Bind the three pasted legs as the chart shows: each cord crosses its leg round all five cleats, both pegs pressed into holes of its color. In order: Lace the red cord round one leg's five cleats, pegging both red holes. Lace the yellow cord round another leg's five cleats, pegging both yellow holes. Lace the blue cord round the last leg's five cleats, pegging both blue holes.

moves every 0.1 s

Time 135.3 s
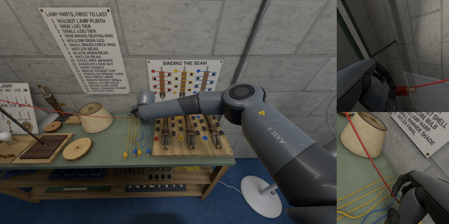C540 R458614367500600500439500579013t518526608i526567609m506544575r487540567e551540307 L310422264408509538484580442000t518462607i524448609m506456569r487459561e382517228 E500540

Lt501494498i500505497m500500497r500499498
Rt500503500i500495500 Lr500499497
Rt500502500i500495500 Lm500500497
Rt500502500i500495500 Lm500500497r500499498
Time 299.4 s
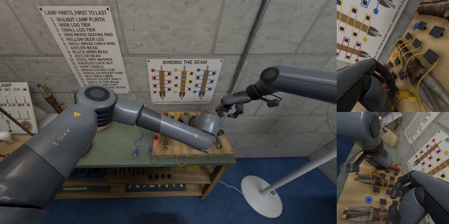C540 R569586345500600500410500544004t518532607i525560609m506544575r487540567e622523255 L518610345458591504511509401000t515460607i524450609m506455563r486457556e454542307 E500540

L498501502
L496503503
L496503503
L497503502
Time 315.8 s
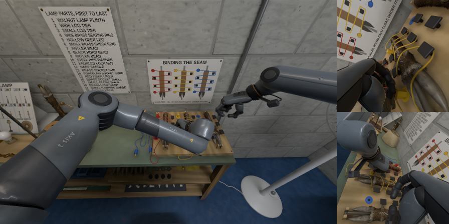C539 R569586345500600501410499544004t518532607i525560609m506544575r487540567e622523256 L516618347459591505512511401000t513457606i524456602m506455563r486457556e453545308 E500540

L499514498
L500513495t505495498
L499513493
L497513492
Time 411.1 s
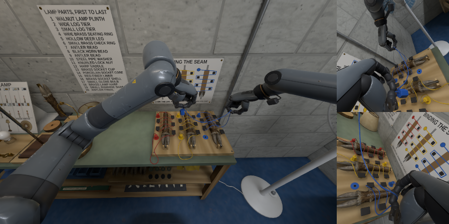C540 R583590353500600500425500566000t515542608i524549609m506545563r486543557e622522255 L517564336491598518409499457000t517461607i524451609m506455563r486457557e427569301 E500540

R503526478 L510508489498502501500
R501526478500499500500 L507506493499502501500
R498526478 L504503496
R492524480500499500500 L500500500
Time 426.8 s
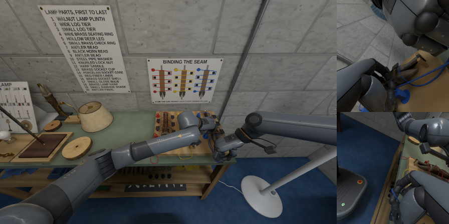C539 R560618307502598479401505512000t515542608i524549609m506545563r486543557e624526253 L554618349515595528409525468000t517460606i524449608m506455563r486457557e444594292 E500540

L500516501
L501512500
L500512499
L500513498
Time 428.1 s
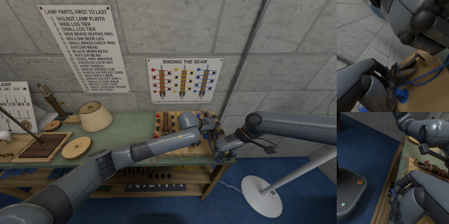C539 R560618307502598479401505512000t515542608i524549609m506545563r486543557e624526252 L554618348516595528409525468000t516459606i524449608m506455563r486457557e444594291 E500540

hold
hold
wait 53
L498505502m500500501e498497501
L498498504t501501500i500501499m500501504r500501503e498494504
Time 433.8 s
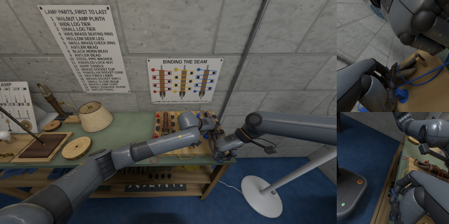C539 R560618307502598479401505512000t515542608i524549609m506545563r486543557e624526252 L554618348515595528409524467000t516459606i524449608m506455563r486457557e444593292 E500540

L498496504t501506501i501494501m500499507r500503507
L499496502t501508502i501490501m500501509r500501507
L499496500t501508501i501489501m500501508r500501506
L500496500i501492501m500501505r500500504
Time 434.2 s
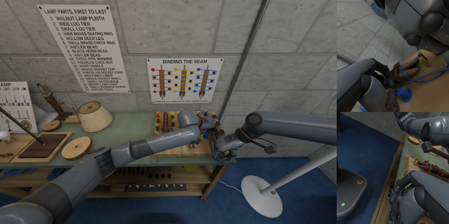C540 R560618306502598479401505512000t515542608i524549609m506545563r486543557e624526252 L553616349515595528409524467001t517466608i525441609m506456573r487459564e443592292 E500540

L500495499t500502500i500498500
L500492498
L499486496
L498479495i500501500
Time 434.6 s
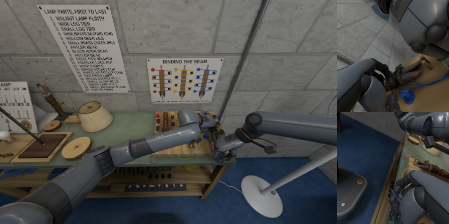C540 R560618306502598479401505512000t515542608i524549609m506545563r486543557e624526252 L553612348515595528409524467004t518468608i525439609m506456575r487459566e443591293 E500540

L497474495
R500500500 L495470495
L483469496497498504500
L469470496493497508500
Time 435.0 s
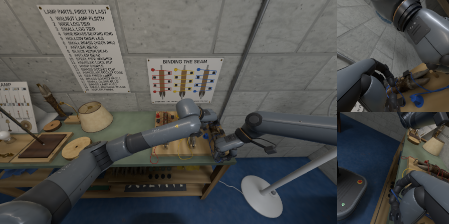C540 R560618306502598479401505512000t515542608i524549609m506545563r486543557e624526252 L551602346514595528409523467004t518468608i525439609m506456575r487459567e441587295 E500540

L461470496492496509500
L461471496492496509500
L469476497493497508500
L478483498495498506500
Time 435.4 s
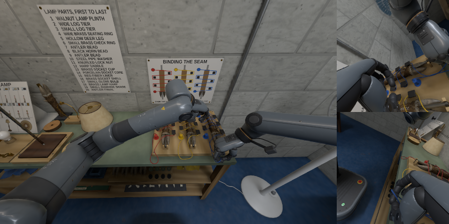C540 R560618306502598479401505512000t515542608i524549609m506545563r486543557e624526252 L534588344500599516409507460004t518468608i525439609m506456575r487459567e434579299 E500540

L488491499
hold
L500500500499499501500
hold
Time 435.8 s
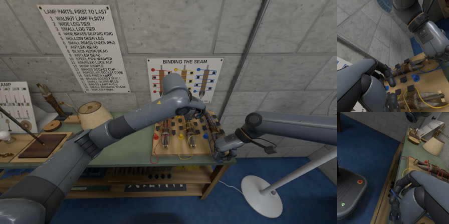C540 R560618306502598479401505512000t515542608i524549609m506545563r486543557e624526252 L531586343497599514409503458004t518468608i525439609m506456575r487459567e433577299 E500540

L500500500500500500500
Rt503506497i499494496
Rt501496507i500505507m500499502r500499502
Rt499470517i503533518m500498507r500498506
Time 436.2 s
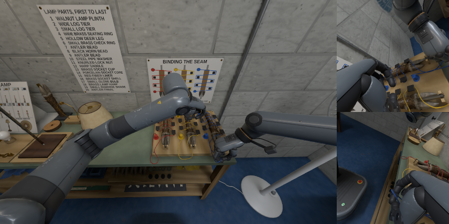C540 R560618306502598479401505512000t515542608i524549609m506545563r486543557e624526252 L530586343497599514409503458004t518468608i525439609m506456575r487459567e433577299 E500540

Rt498452514i505553514m500500508r500499507
Rt501453506i504548505m500501507r500499506
Rt504472499m500500506r500499505
Rt504488498i501509498 L500500500
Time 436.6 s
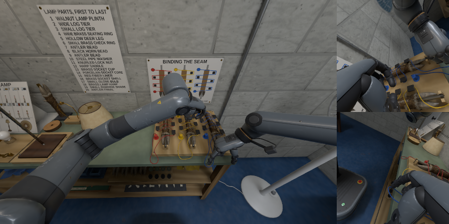C540 R560618306502598479401505512064t515493623i529603624m506544573r487541565e624526252 L530586343497599514409503458004t518468608i525439609m506456575r487459567e433577299 E500540

Rt502495499i500502500
Rt500497499i500501500
hold
hold
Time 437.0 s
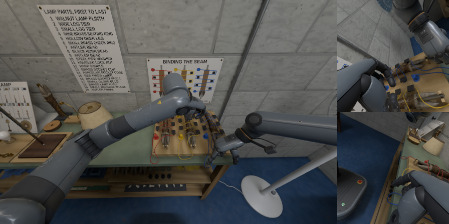C540 R560618306502598479401505512070t517488622i529605624m506543575r487540567e624526252 L530586343497599514409503458004t518468608i525439609m506456575r487459567e433577299 E500540

hold
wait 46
R500498500 L498500500i500499500
R501492501 L489498500499501500500t500506500i501494500
R503483502 L478496499t500511500i501488500
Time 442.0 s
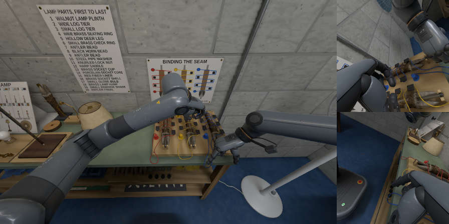C540 R560618306502598479401505512070t517487622i529605624m506543575r487540567e624526251 L530586343497599514409503458004t518468608i525439609m506456575r487459567e432577299 E500540

R507473504501501500500 L464495498498501500500t500516500i502484500
R511466506501502500500 L453493498497502500500t500516507i502482508
R517462511502503500500 L449492498496502500500t499517513i501482515
R524462517503505500500 L449493498496502500500t499518514i501487514
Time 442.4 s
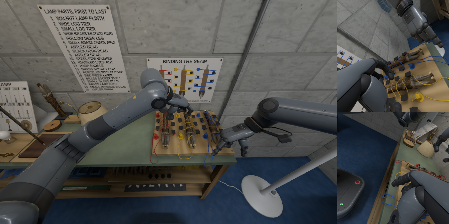C540 R566603310502598482401504515070t517487622i529605624m506543575r487540567e625525244 L510583342498599510408502461036t517488615i527416618m506456575r487459567e419578294 E500540

R529466522504507500500 L450493498496502500500
R532470525504508500500 L449492498496502500500i500496502
R533478529505508499500 L449492498496502500500
R535485533505508499500 L449492498497501500500
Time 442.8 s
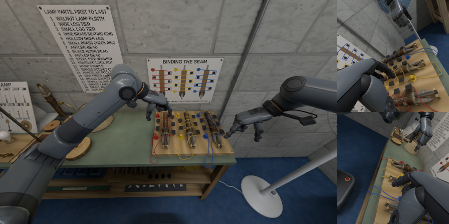C540 R579591321500599488403503526070t517487622i529605624m506543575r487540567e625525240 L489580341499600506407501464053t516501623i528407625m506456575r487459567e405578285 E500540

R536490535505508499500 L449493498496501500500i500499500
R536492536505508499500 L451493499496502500500
R535492536505508500500e496495518 L459494499497502500500
R534492534505507500500 L470495499
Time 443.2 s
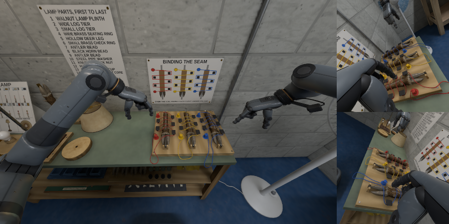C540 R595587337499600495407501538070t517487622i529605624m506543575r487540567e624523247 L468577340500600502406501466053t516501623i528406625m506456575r487459567e396577277 E500540

R529493528504506499500 L484498500498501501500
R521497519503505499500 L495499500
R511498510
R503499503
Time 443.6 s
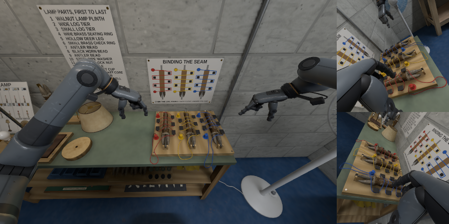C540 R604585346500600499410500544070t517487622i529605624m506543575r487540567e623523252 L464576340500600500406500467053t516501623i528406625m506456575r487459567e394576275 E500540

hold
hold
hold
hold
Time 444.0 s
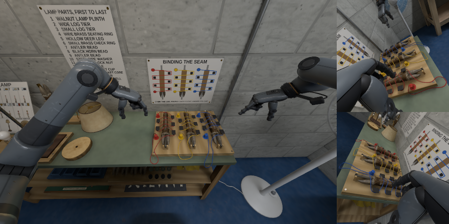C540 R604585346500600500410500544070t517487622i529605624m506543575r487540567e623523252 L464576340500600500406500467053t516501623i528406625m506456575r487459567e394576276 E500540

hold
hold
R500500500
hold
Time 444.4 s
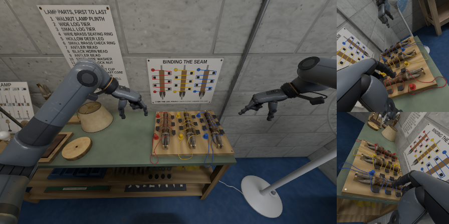C540 R604585346500600500410500544070t517487622i529605624m506543575r487540567e623523252 L464576340500600500406500467053t516501623i528406625m506456575r487459567e394576276 E500540

hold
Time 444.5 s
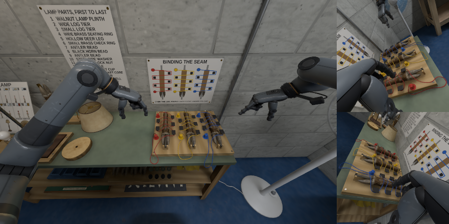C540 R604585346500600500410500544070t517487622i529605624m506543575r487540567e623523252 L464576340500600500406500467053t516501623i528406625m506456575r487459567e394576276 E500540

hold
hold
hold
hold
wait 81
done
